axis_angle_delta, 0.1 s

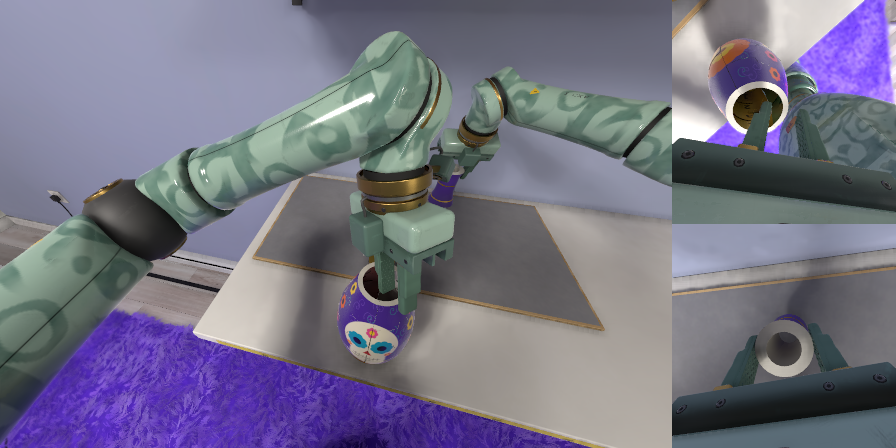R 678 -357 139, 33 -8 -94, -22 -97 0, 57. L 330 -100 204, -31 -10 -94, -89 -32 33, 30. Base. Camera 190 -9 464, 71 -8 -70, -11 -99 0

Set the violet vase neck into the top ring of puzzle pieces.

right position: -4.1 1.5 3.8; rotation: 0.00 0.01 1.00 3.5; gripper: 4.7
left position: 0.6 0.8 2.2; rotation: 0.66 -0.75 0.00 0.7
base: 0.0 0.0 0.0
